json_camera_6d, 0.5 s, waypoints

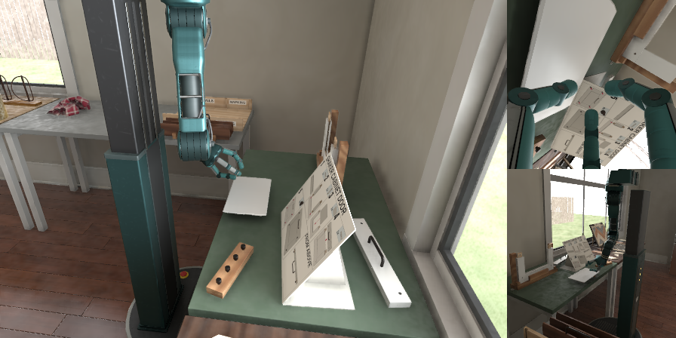R -63 10 1242, 81 56 20, 57 -65 -50, 38, tips 0 -28 153, 23 13 152, -24 14 152. Base. Camera 712, 2 -88 -47
{"arm": {"position": [-0.063, 0.010, 1.242], "rotation": [0.151, -0.516, 0.843, 0.570, -0.652, -0.500], "gripper": 0.038, "thumb": [0.000, -0.028, 0.153], "index": [0.023, 0.013, 0.152], "middle": [-0.024, 0.014, 0.152]}, "base": [0.000, 0.000, 0.000]}

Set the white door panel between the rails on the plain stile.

{"arm": {"position": [-0.096, 0.045, 1.250], "rotation": [0.126, -0.461, 0.879, 0.650, -0.631, -0.424], "gripper": 0.040, "thumb": [0.000, -0.028, 0.153], "index": [0.024, 0.014, 0.153], "middle": [-0.025, 0.014, 0.153]}, "base": [0.000, 0.000, 0.000]}
